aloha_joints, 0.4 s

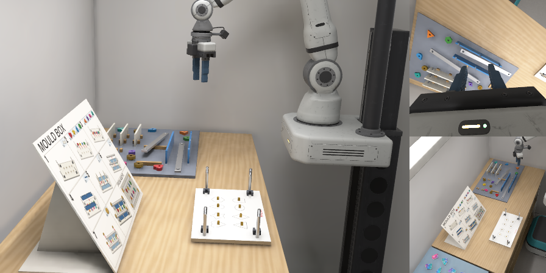R joints 0 8 119 0 53 -34, 468 -4 269, -1 -1 -100, -56 83 0, 42. Torso joints 586. Base. Camera 431 1720 537, 1 -96 -27, -100 -2 4
[0.006, 0.140, 2.084, -0.009, 0.925, -0.591, 0.38, 0.586, 0.000, 0.000, 0.000]

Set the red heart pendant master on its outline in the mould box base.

[-0.177, 0.302, 1.952, 0.002, 0.890, -0.852, 0.38, 0.586, 0.000, 0.000, 0.000]
